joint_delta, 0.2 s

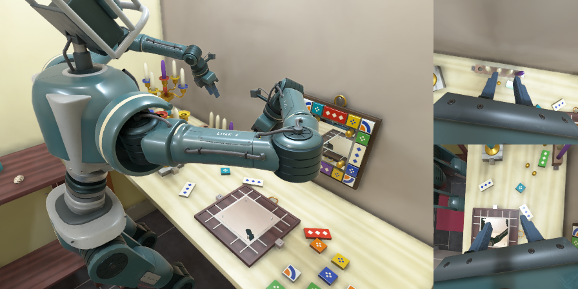R joints 101 63 -99 106 -62 79 -65, 417 -224 242, -12 41 -90, 96 26 0, 61. L joints 107 38 -109 96 76 -63 -120, 589 166 245, 50 -3 -86, -6 -100 0, 33. Torso joints 406. Base. Camera -180 -712 707, 57 63 -53, 75 -66 1

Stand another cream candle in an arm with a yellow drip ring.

R499500500500500500499500 L443510481446491612368500
